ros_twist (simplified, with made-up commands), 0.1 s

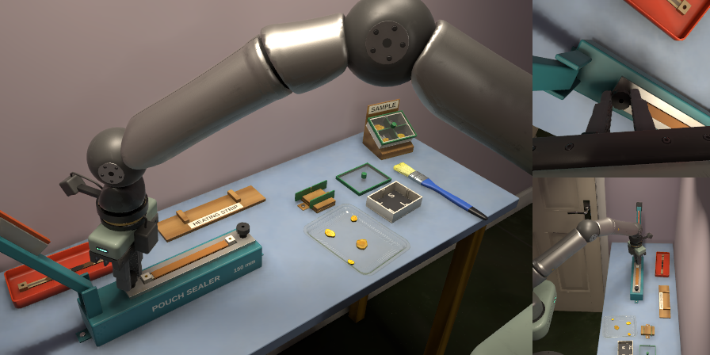R 547 445 83, 7 5 -100, 58 -81 0, 22. Camera -42 614 685, 66 -48 -58, -58 -81 1

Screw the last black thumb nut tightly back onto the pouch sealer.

twist: {linear: {x: 0.002, y: -0.003, z: 0.007}, angular: {x: 0.18, y: 0.16, z: -2.18}}
gripper: {position: 0.011}
